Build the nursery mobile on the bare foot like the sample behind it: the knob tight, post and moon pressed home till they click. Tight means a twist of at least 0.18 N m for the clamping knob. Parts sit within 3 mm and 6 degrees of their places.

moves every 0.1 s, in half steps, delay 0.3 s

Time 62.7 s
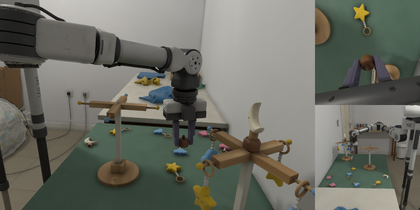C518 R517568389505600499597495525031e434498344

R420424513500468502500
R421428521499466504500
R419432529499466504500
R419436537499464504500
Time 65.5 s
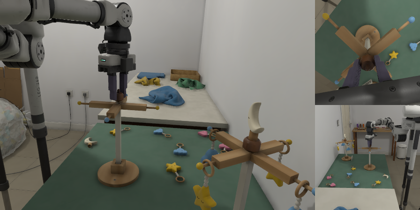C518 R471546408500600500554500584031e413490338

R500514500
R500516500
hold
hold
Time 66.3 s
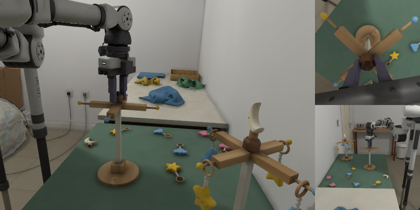C518 R470548408500600500554501584031e413491338

R502500500500614498500e495488503
R502500500500612498500e500506498
R502500500500612498500e500502500
R500500500500614498500e495492503
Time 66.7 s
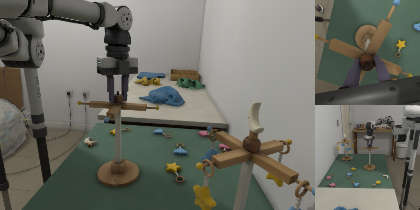C518 R470548408500600500592501540031e412485340

R500500500500614498500e498498502
R500500500498614498500e498498500
R502500500498614498500e502506498
R500500500498614498500e498498500
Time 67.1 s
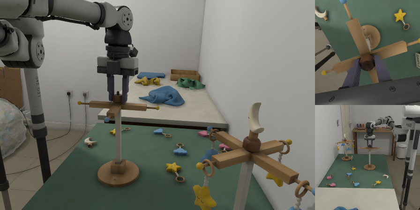C518 R470548408499600500593501463031e411485340

R500500500498614498500e502504500
R500500500498614498500e500496502
R502500500498614498500e502504498
R500500500498614498500
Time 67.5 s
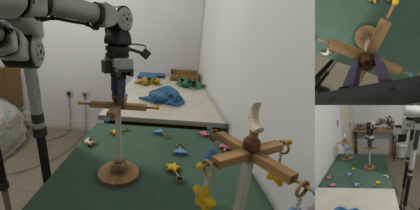C518 R470548408500600500538500408031e411485339

R500500500498614500500e502498500
R500500500500614500500e502496502
R502500500500614500500e507510497
R500500500500614500500e502496502
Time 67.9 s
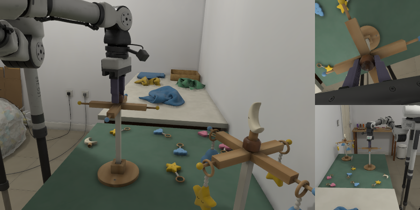C518 R470548408500600500460500408031e411484340

R500500500498614500500e503508496
R500500500500614498500e499496504
R502500500500606498500
R502500500500570500500
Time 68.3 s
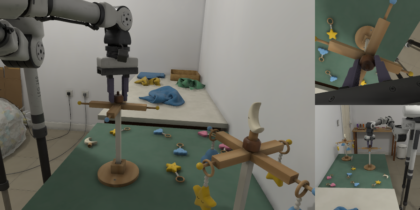C518 R470548408500600500407500464031e411485339

hold
hold
R500500500500500498500
hold
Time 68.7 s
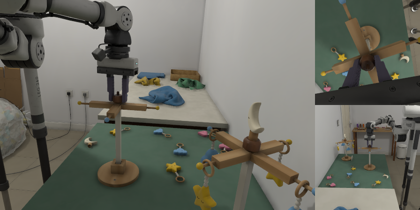C518 R470548408499600500403499524031e411482341

hold
R502500500500500500512
hold
hold
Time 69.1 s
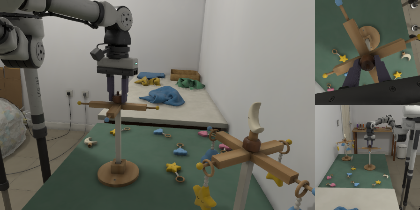C518 R470548408500600500403500525031e410482341

hold
hold
hold
R500500500500492500500
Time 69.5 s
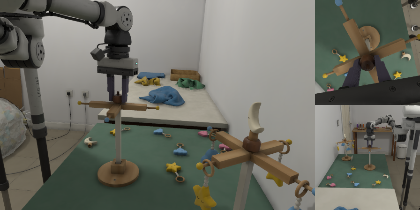C518 R470548408500600500403500525037e411482341

R500500500500456500500
R500500500500416500500e510542488
R498500500500392500500
R498500500500388502500
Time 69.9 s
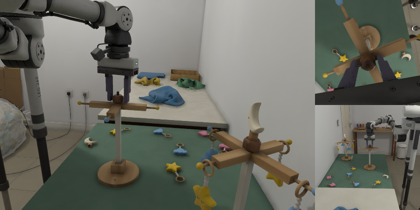C518 R471548408500600500402500520043e411483340

R500498500500388502500
R500498500500388502500
R500500500500386500500e516550493
R500500500500386500500
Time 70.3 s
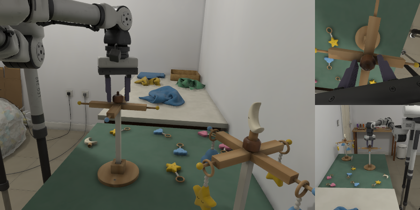C518 R470548408500600500414500449043e413492338

R500500500502388502500
R500500500500388502500e502506498
R500500500500388500500
R498500500500388500500e496496499
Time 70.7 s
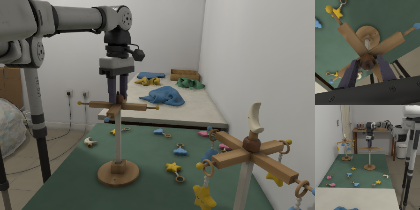C518 R470547408500600500476500403043e416502336

R500500500502388500500e498496502
R500500500500386500500
R500500500500386500500e500496502
R500500500500386502500
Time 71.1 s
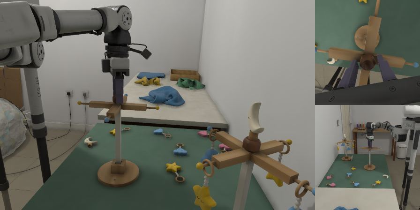C518 R470548408500600500552500414043e416501336

R500498500500388502500e502506498
R500500502502388500500e500498502
R500500500500388500500
R500500500500388500500e498490502
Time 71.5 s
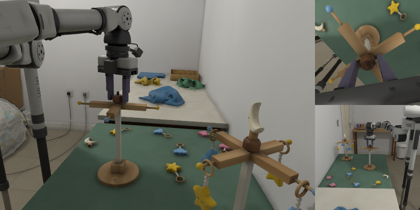C518 R470547408500600500597500477043e417503336

R500500500500386502500e500496500
R500500500500386502500e502500500
R500500500500388502500e500496500
R500500500500388500500
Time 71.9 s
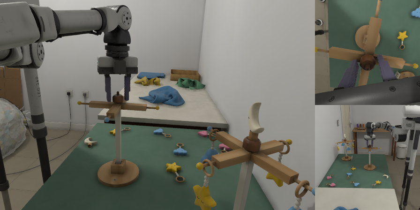C518 R470547408500600500585500553043e416501337

R500500500500388500500e496500497
R500500500502386502500e500500500
R500500498500386502500
R500500500500394500500
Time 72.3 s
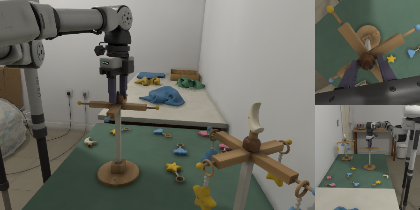C518 R470547408500600500522500598043e416502336

R500502500500432500500
R500500500500472500500
R500500500
R500500500500500500460
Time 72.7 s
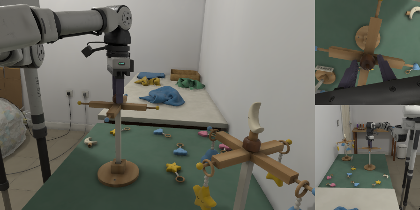C518 R470547408500600500449500586043e417506336

R500500500500500500460
R500500500500500500460
hold
R500500500500502500464
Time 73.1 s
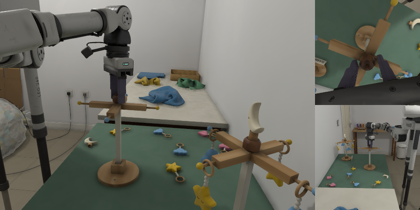C518 R470547408500600500444500583043e418506336

hold
R500500500500508500500
R500500500500544500500
R500500500500584500500e489464502
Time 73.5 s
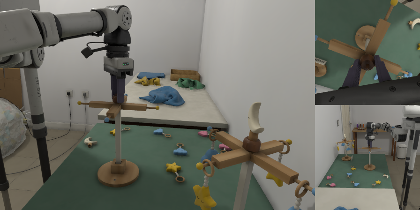C518 R470547408500600500445500584031e418506336

R500500500500608500500
R500500500500614500500
R500500500500614500500
R500500500500614500500
